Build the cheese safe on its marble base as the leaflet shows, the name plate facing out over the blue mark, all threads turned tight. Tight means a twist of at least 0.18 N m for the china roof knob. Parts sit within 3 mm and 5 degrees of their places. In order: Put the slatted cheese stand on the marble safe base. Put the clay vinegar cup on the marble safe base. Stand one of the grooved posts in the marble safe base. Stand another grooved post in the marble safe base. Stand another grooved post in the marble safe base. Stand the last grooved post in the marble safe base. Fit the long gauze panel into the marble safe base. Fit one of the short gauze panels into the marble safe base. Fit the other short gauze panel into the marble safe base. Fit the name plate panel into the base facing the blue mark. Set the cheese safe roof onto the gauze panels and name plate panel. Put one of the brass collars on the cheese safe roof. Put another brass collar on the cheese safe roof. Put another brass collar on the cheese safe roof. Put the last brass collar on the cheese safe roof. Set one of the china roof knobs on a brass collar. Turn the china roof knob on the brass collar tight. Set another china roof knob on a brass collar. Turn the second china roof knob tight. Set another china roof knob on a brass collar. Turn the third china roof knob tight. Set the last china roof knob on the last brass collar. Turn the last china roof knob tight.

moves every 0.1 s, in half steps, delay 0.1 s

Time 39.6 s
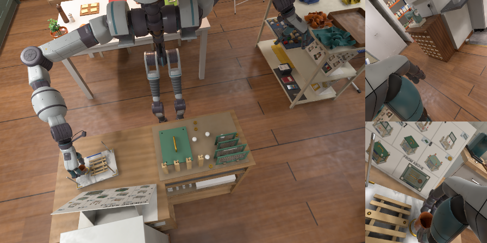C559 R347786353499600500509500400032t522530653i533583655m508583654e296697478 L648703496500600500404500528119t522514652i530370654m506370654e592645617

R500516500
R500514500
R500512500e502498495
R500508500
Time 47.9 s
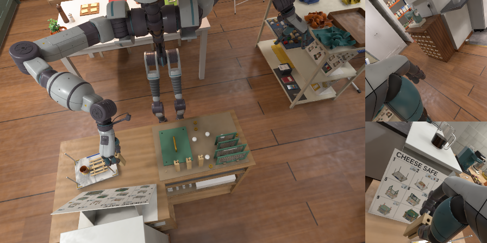C559 R411736351499600501492501400020t522537653i533578655m509577655e322661441 L647703496500600500404500528119t522514652i530370654m506370654e592645617

R407470496501440497500e429520583
R428486497501452497500e450520562
R450504498501468497500e470514539
R473508495501484497500
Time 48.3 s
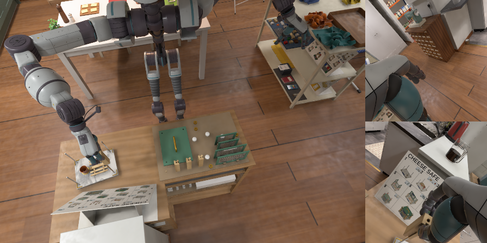C559 R393731351499600501531502405020t522537653i533578655m509577655e307665458 L647703496500600500404500528119t522514652i530370654m506370654e592645617

R489506496
hold
Rt500514496m500494497
hold
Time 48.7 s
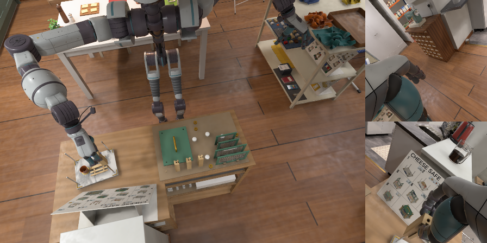C559 R391732350500600502535502407020t522537653i533578655m509577655e306666460 L648703496500600500404500528119t522514652i530370654m506370654e592645616

R500504500498500501500
R502514499
R502518499499500503500
R499516498
